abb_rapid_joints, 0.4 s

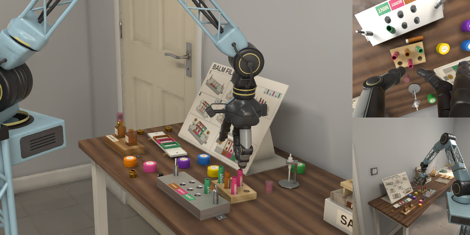R joints 64 35 15 105 -7 41 -90, 470 -500 909, 5 5 -100, 72 69 7, 27, tips 0 -26 176, 30 119 162, 0 24 178, -30 125 157. Torso joints 482. Base. Camera -731 -1223 1452, 75 59 -30, 62 -79 0
MoveAbsJ [63.8,35.3,15.0,105.2,-7.2,41.2,-89.9], vmax, fine, tool0;
g_MoveTo 26.9;
Set_thumb [0.0,-26.2,175.6];
Set_index [30.3,118.7,162.2];
Set_middle [0.0,24.0,177.9];
Set_ring [-30.3,124.7,156.8];
Set_torso [481.5];
Set_base [0.0,0.0,0.0];

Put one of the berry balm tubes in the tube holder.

MoveAbsJ [63.7,36.1,14.9,105.3,-7.3,40.1,-89.9], vmax, fine, tool0;
g_MoveTo 27.5;
Set_thumb [0.0,-27.0,175.6];
Set_index [30.3,124.4,156.5];
Set_middle [0.0,24.2,177.9];
